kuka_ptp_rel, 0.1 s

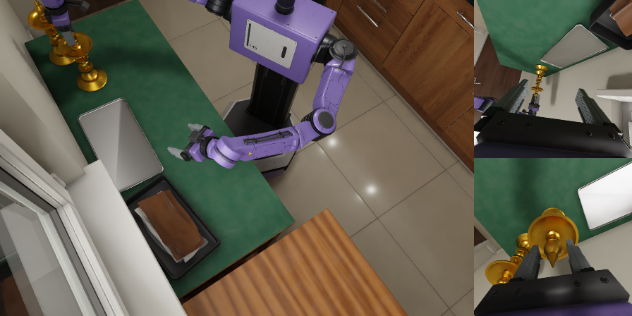R joints 135 70 56 58 48 132 160, 472 -626 266, 0 -1 -100, 70 72 0, 52. L joints 87 15 110 57 -34 -86 -32, 610 -63 259, -8 -81 -58, 100 -9 -1, 93. Torso joints 695. Base. Camera 1030 296 1335, -38 -15 -91, -49 87 7

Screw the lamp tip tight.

R: PTP_REL {A1 0.23, A2 -0.09, A3 -0.41, A4 -0.10, A5 0.38, A6 -0.25, A7 -3.83}
